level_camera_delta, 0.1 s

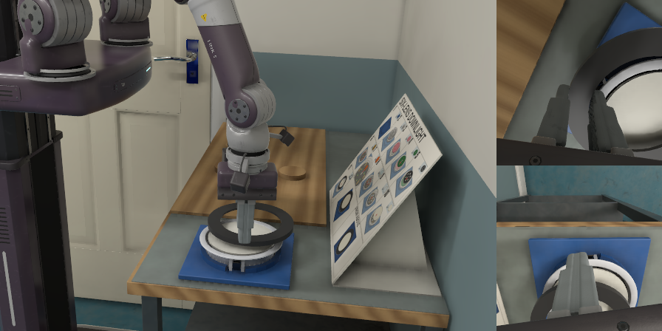R 10 445 834, 0 100 0, -100 0 -6, 0. L 9 479 1037, 0 100 1, 20 1 -98, 24. Base. Camera 553, 1 36 93, 100 -4 0

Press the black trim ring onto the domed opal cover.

R500500500500500500501 L496504471499514500476 B500500500
